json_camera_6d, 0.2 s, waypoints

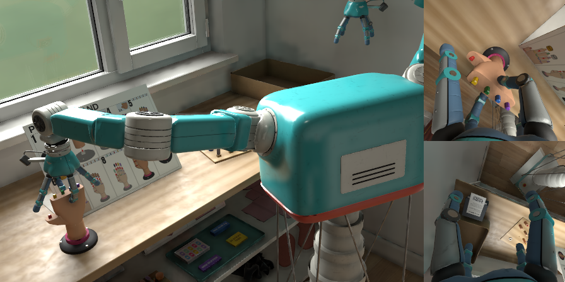R 499 -365 1660, 6 89 46, -93 21 -28, 126, tips 0 -73 123, 72 0 123, 0 72 123, -72 0 123. L -364 140 1201, 4 90 43, -69 -28 66, 20, tips 0 15 120, 84 0 118, 0 -18 121, -84 0 118. Base. Camera 797, -7 -89 -46
{"right": {"position": [0.499, -0.365, 1.660], "rotation": [0.350, 0.408, -0.843, -0.934, 0.214, -0.285], "gripper": 0.126, "thumb": [0.000, -0.073, 0.123], "index": [0.072, 0.000, 0.123], "middle": [0.000, 0.072, 0.123], "ring": [-0.072, 0.000, 0.123]}, "left": {"position": [-0.364, 0.140, 1.201], "rotation": [-0.720, 0.325, -0.613, -0.693, -0.279, 0.665], "gripper": 0.020, "thumb": [0.000, 0.015, 0.120], "index": [0.084, 0.000, 0.118], "middle": [0.000, -0.018, 0.121], "ring": [-0.084, 0.000, 0.118]}, "base": [0.000, 0.000, 0.000]}

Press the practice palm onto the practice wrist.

{"right": {"position": [0.497, -0.365, 1.660], "rotation": [0.351, 0.409, -0.843, -0.934, 0.215, -0.284], "gripper": 0.126, "thumb": [0.000, -0.073, 0.123], "index": [0.072, 0.000, 0.123], "middle": [0.000, 0.072, 0.123], "ring": [-0.072, 0.000, 0.123]}, "left": {"position": [-0.364, 0.142, 1.202], "rotation": [-0.721, 0.328, -0.611, -0.691, -0.275, 0.668], "gripper": 0.006, "thumb": [0.000, -0.014, 0.097], "index": [0.084, 0.000, 0.118], "middle": [0.000, 0.025, 0.082], "ring": [-0.085, 0.000, 0.118]}, "base": [0.000, 0.000, 0.000]}
